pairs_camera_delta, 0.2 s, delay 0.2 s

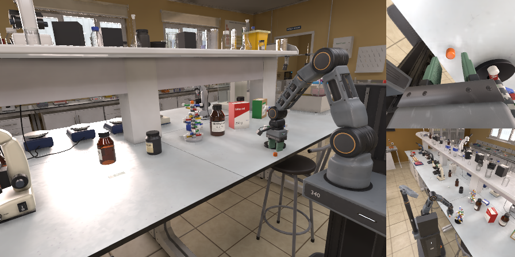R 437 100 1170, 5 96 26, -41 -22 89, 44. Base. Camera 1369, -5 -96 -26

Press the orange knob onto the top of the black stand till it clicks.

position x=+0 y=+4 z=+1 rotation rx=+0.0 ry=+0.0 rz=+0.1 | base forward=+0 left=+0 turn_left=+0.0
